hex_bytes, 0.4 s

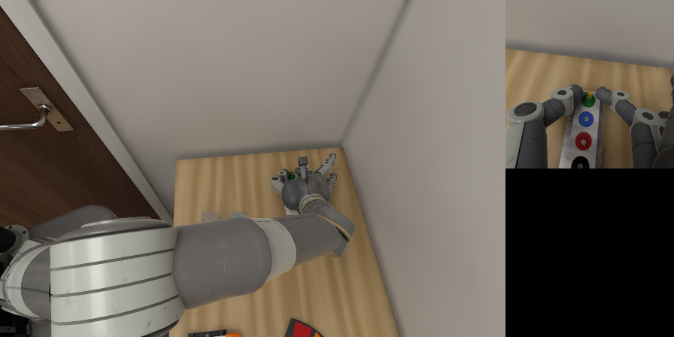R 115 711 396, -11 60 79, 99 -3 16, 17, tips 0 -21 175, 30 111 167, 0 19 178, -30 113 166. Camera 763, 0 87 50, 100 0 0

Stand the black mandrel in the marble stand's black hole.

8138027F2800800800E1380080B80D80087979F80080080080084D7BC
